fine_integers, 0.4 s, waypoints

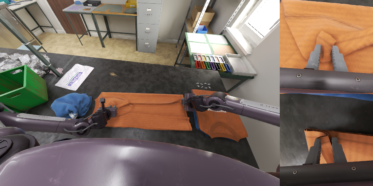R 488 -278 31, 52 3 -85, -85 -5 -52, 22. L 390 230 32, 69 4 -72, 6 -100 0, 22. Base. Head 6 56. Camera 125 7 643, 55 6 -83, 10 -99 0
48780,-27790,3099,-19601,18484,-5289,2156,38984,23044,3204,-28978,-914,-11582,2190,0,0,0,1011,9806

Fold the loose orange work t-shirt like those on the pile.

45571,-28008,3056,-21263,20064,-2877,2456,34349,22656,3096,-30354,-912,-7541,2491,-8,-2,1,1011,9806
